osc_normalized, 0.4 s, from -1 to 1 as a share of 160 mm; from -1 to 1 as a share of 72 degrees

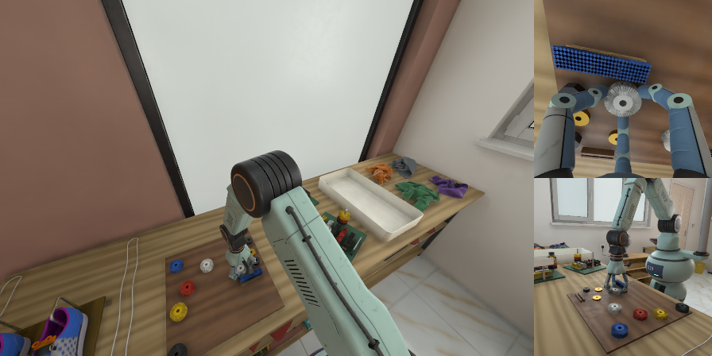R 451 101 30, -1 0 -100, 34 94 -1, 47, tips 0 -32 146, 28 16 146, -27 16 146. Base. Camera 49 172 780, 73 -36 -58, -44 -90 0

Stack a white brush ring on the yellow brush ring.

[0.000, -0.311, 0.298, 0.002, 0.002, 0.010, 0.54, 0.000, 0.000, 0.000, 0.000, 0.000, 0.000, 0.000, 0.000, 0.000, 0.000, 0.000, 0.000]
